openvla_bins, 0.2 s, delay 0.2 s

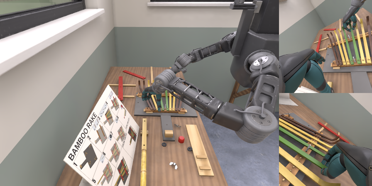R 192 -51 1223, 0 83 56, -100 -4 6, 8, tips 14 35 124, 23 59 125, 6 58 125, -10 43 56. L 74 56 899, 0 84 54, 47 47 -74, 96, tips 15 12 123, 21 -106 124, 4 -106 125, -13 -107 122. Base. Camera 650, 0 -84 -54

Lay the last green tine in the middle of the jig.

128 132 130 124 129 127 0 128 125 129 128 130 129 128 129 128 128 128 128 128 128 128 128 128 128 255 128 128 128 128 128 128 128 128 128 128 128 128 128 128 128
